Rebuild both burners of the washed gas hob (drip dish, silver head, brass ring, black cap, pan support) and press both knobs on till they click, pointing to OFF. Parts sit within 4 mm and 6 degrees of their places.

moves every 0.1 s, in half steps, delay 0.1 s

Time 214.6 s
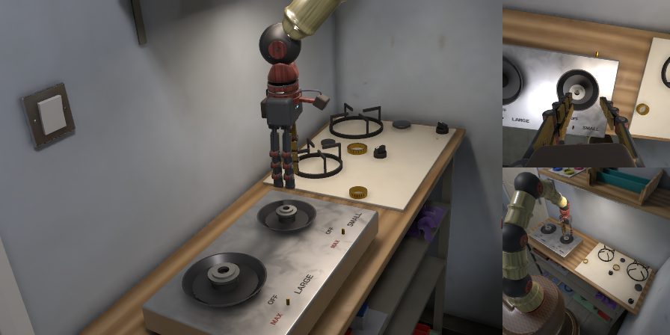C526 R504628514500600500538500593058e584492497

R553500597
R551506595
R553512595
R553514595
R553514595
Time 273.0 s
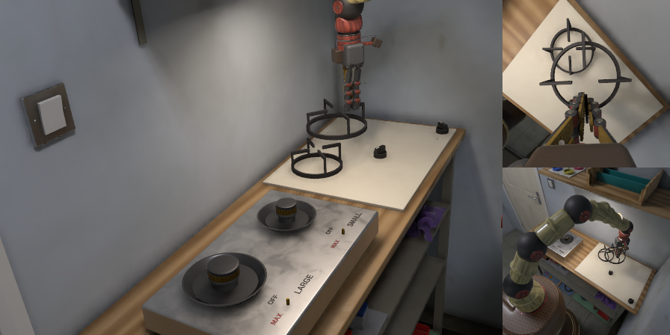C526 R553631615500600501475500597005e606502548

R453482396
R453482394500502502500
R451482394
R451480396
R453482396
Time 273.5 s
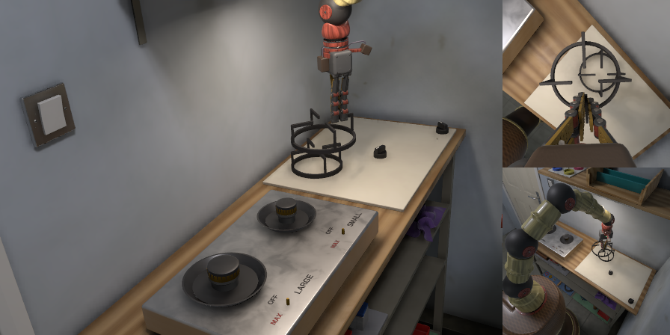C526 R540628587500600501476499597005e602494532

R453484396
R453484396
R451482398
R453482398
R453482398
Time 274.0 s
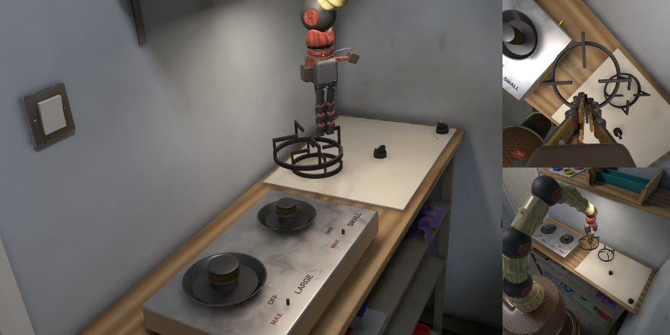C526 R527625559500600501476499597005e598490518

R453482398
R453482398498502502500
R453482400
R453482400498500502500
R453482400
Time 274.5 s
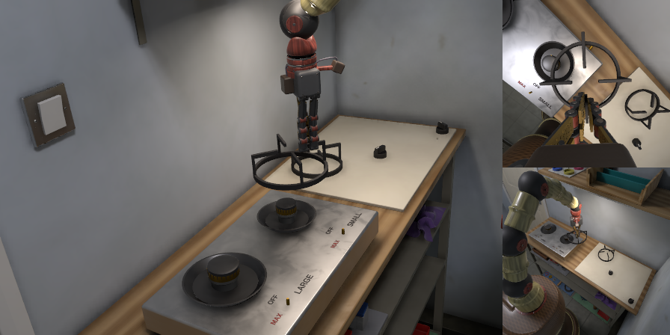C526 R514622532501600501477499597005e593488505

R453482398
R453484398
R453482398
R455482400
R453482400
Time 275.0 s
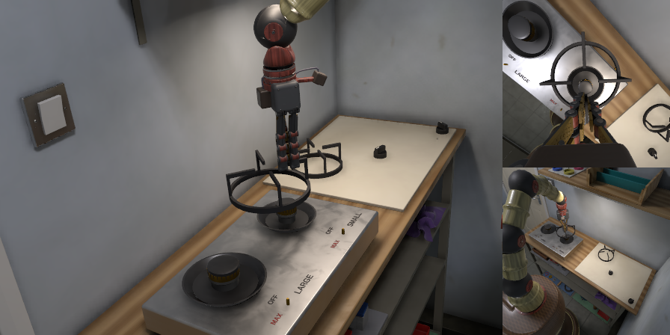C526 R501619504501600501477499597005e587490492

R453484398
R453484398498502502500
R453486398
R453490400
R455502400
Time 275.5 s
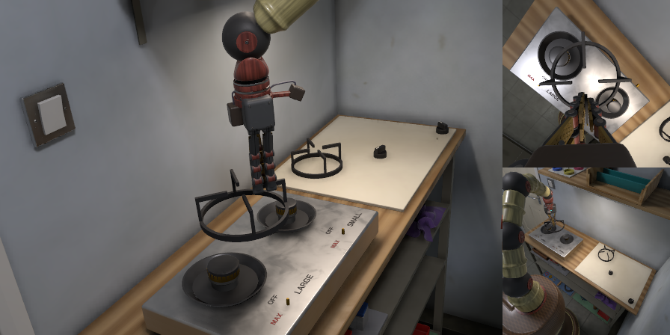C526 R488616476502600501478499597005e580495480

R459514406
R468534426
R478544451
R491542476
R500528494
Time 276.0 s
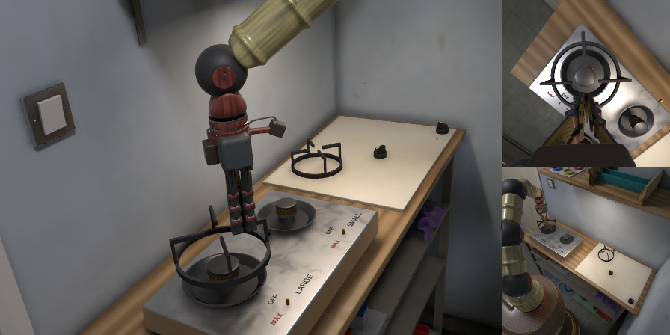C526 R478625456502600501478500597005e571505469

R504510502
hold
hold
R502494500500500502500
R502498500
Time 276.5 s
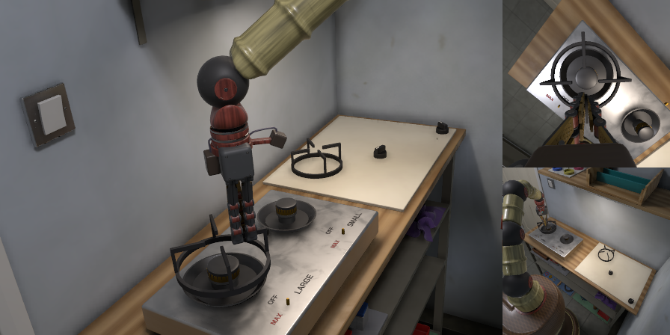C526 R478628456501600500478500597005e569508469

R504512504
R506530508500502504500
R504538506
R504532502
R502520500
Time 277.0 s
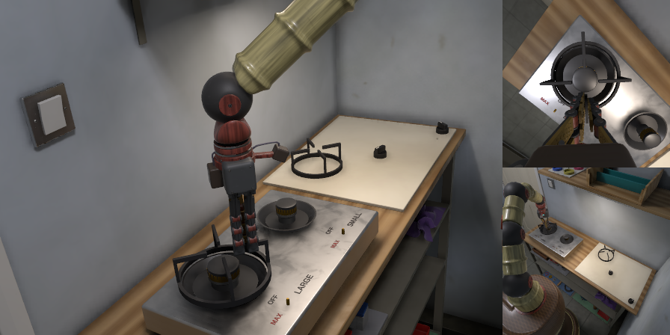C526 R478636456500600500478500598005e568510469

R504512500
Re482508499
R504496502
hold
hold
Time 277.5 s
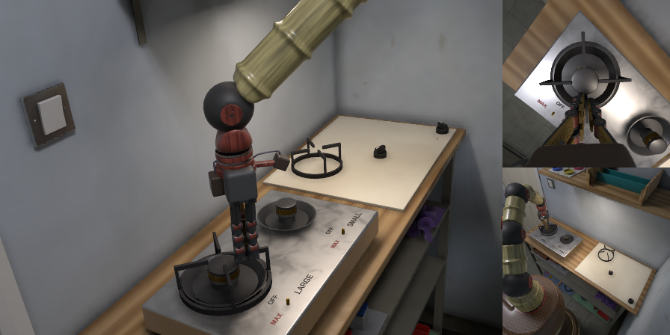C526 R478639456500600500478500598005e566512469

R502498500500500502514
hold
hold
hold
hold
hold
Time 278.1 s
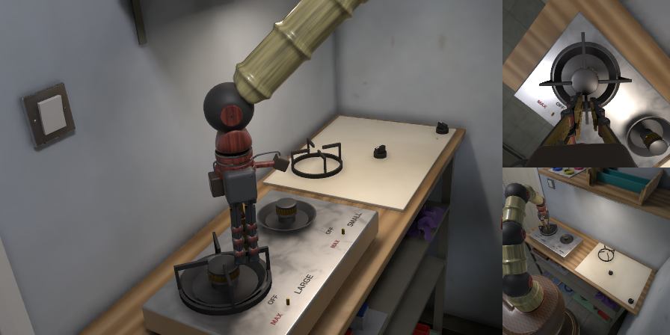C526 R478639456499600500478500598020e566512469

hold
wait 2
R504496502
R506496504
R508496504
hold
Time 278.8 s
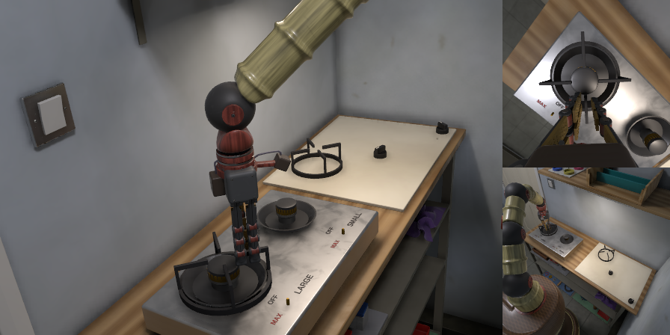C526 R478639457499600500478500598020e566512469

hold
hold
R502476502
R506454508
R516442535
R529448563
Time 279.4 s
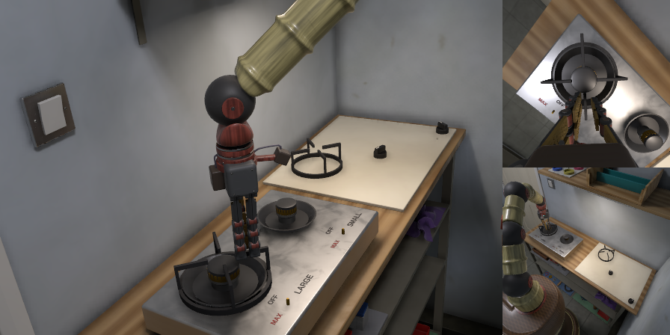C526 R479635457499600500478500598020e568509470

R538464586
R541480598500500498504
R543494602
R541498602
R543502600
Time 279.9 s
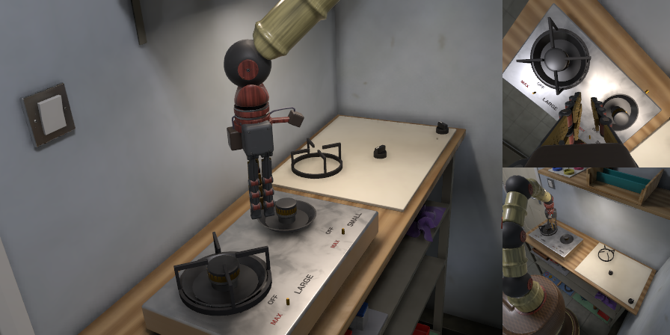C526 R488628480499600500478500598020e576499481

R545504600
R545504602
R543504602
R543504602
R543506600
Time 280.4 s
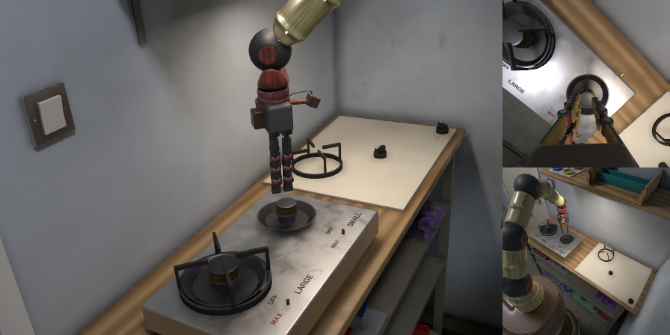C526 R498630507499600499478500598024e581496494

R543504600
R543504600
R543504602
R545506602
R545506602
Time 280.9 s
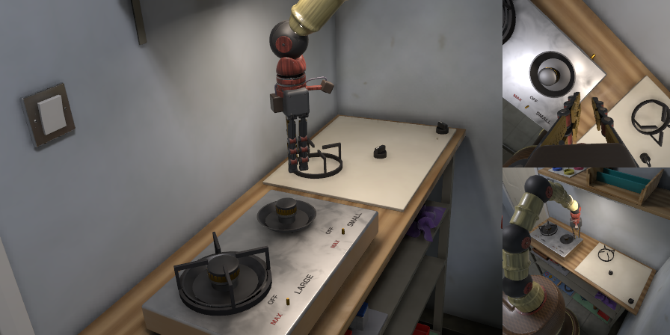C526 R509632534499600499478500598024e586495507

R543504600
R543504600
R543504600
R543504602
R543506602
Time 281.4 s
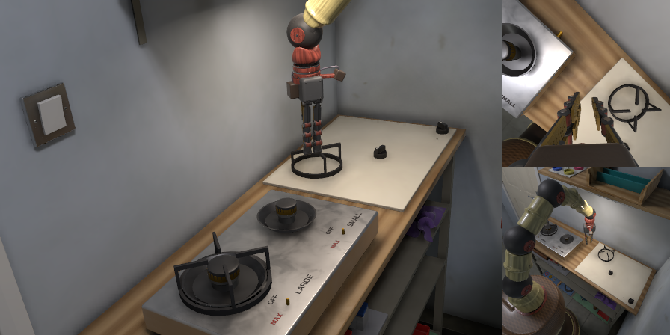C526 R520634561499600499478500598024e590497521

R543508602
R543508600
R543510598
R541514594
R534522582
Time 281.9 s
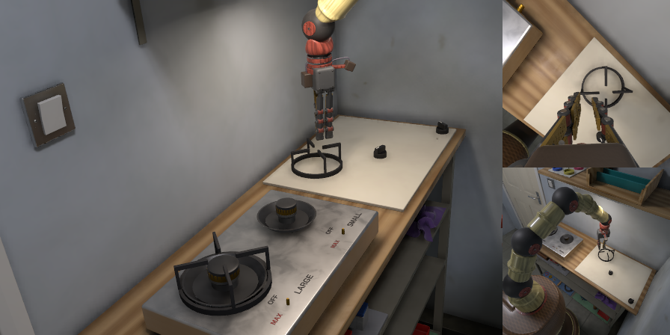C526 R531637589499600499478500598024e594502535

R527526563
R516528533
R508524510
R502512498
hold
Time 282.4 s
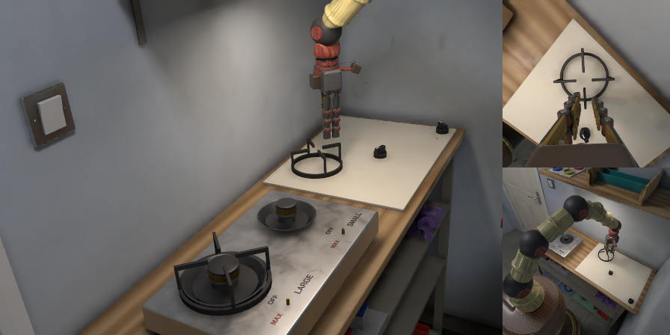C526 R537644603499600499478500598024e595509544

hold
hold
Re487506511
hold
R500504496
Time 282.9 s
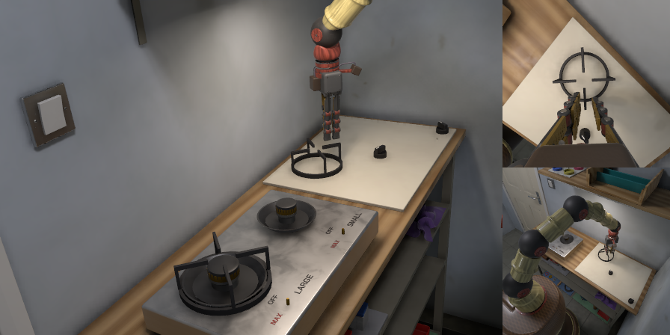C526 R537645603499600500478500598024e594509545

R498514492500498500500
R498526490
R498532494
R500530496
R500520498
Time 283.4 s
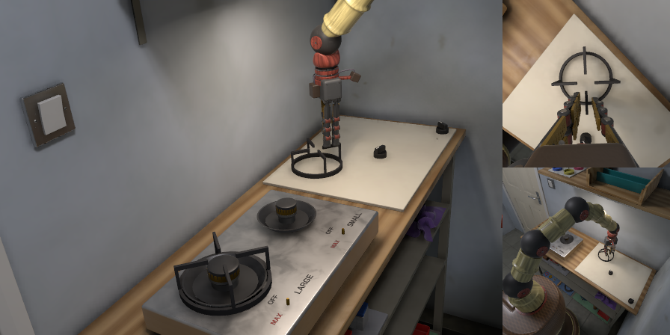C526 R536651602500600500478500597024e592512546

R502510498
hold
hold
R502496498500500500476
hold
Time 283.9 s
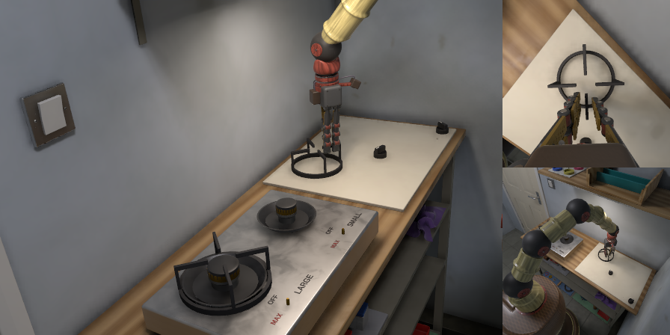C526 R536654602499600500478500597024e592514546

hold
hold
hold
hold
hold
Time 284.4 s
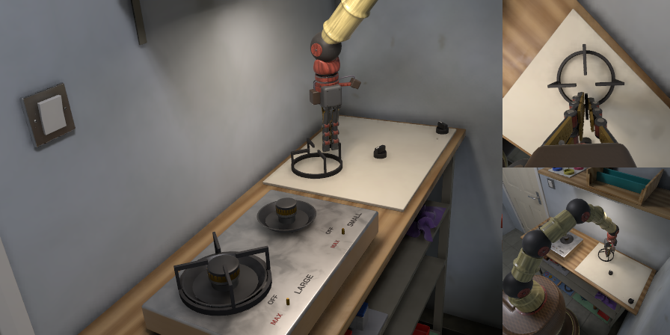C526 R536654602500600500478500597006e592514546

hold
hold
hold
hold
hold
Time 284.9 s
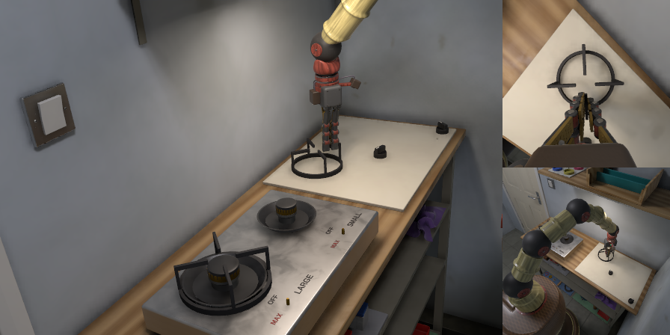C526 R536654602500600500478500597005e592514546

hold
R500496498
R498496496
hold
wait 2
R500474494
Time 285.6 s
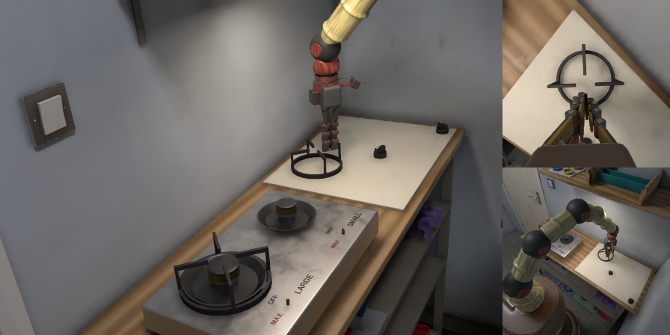C526 R536654602500600500478500597005e591514546

R499452486
R488432459
R481426431
R474432409
R471444400
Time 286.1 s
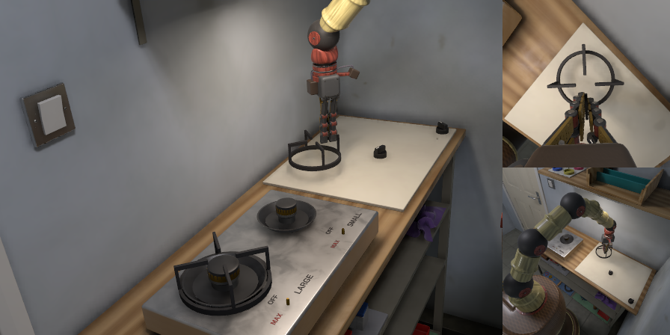C526 R534643594500600500478500597005e593505539

R471458396
R471462396
R471466396498500500500
R471464396
R471466394
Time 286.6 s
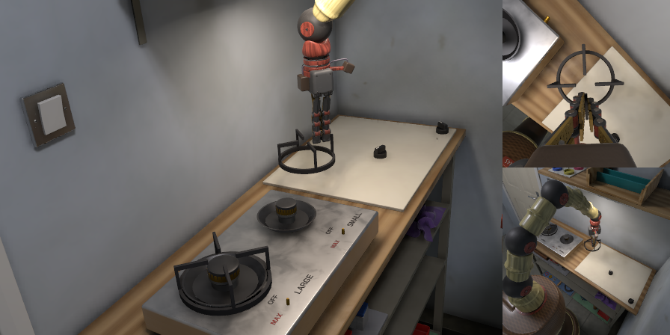C526 R526632566500600501478499597005e593495522

R471466394
R471466396
R471464398
R471468396
R471472394
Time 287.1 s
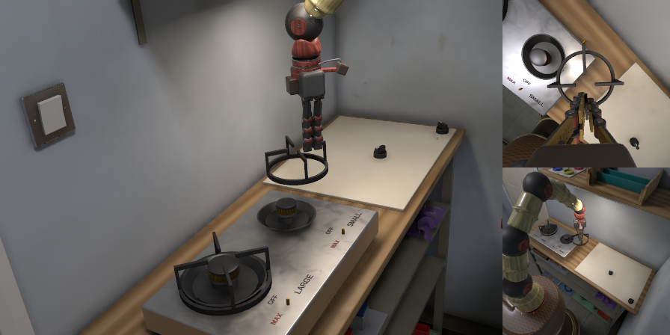C526 R518625538501600501478499597005e593489507

R471478394
R471488398
R476508417
R483526439
R494532468
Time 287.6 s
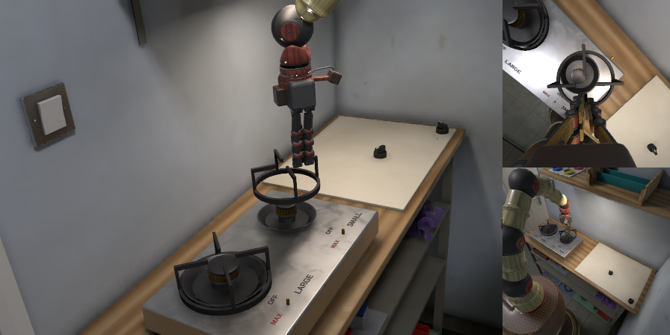C526 R510622511501600501478499597005e590488495

R500526490
R504512502
hold
hold
hold
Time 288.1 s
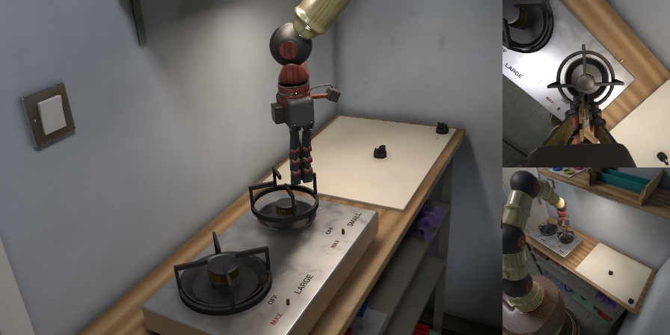C526 R509629507500600500478500597005e587491494

hold
R502494500
hold
R504494502
hold
hold
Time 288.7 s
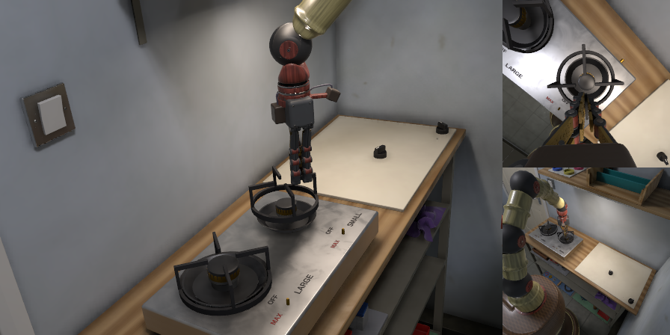C526 R509629507501600500478500597005e587491494

hold
R504512502500502502500
R506530504
R508540504
R504532502
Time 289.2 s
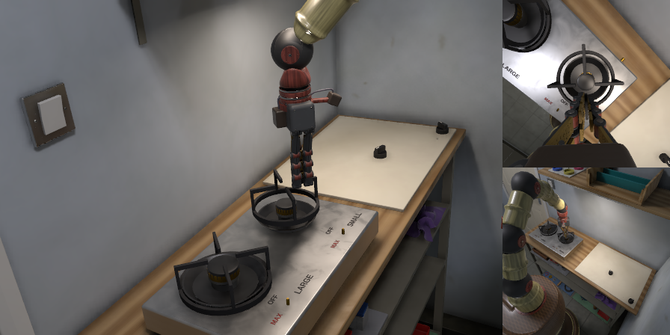C526 R509632507500600500478500598005e586492494

R504522500
R504512500500500504500
Re484504503
hold
hold
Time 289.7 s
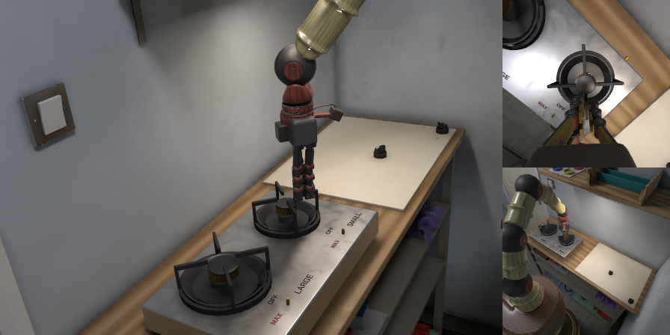C526 R509639508499600500479500598005e583495495

R502496500
R502498500500500500514
hold
hold
hold
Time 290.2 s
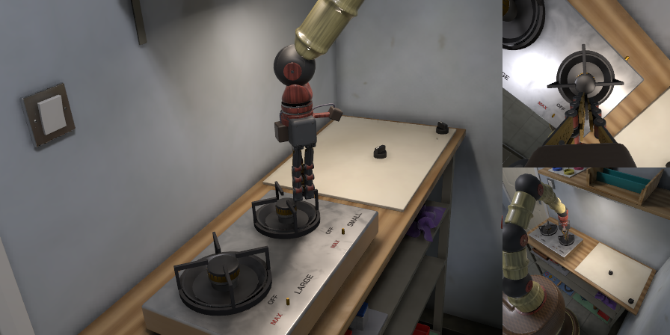C526 R509639508500600500479500598005e582495495

hold
hold
hold
hold
R504474502
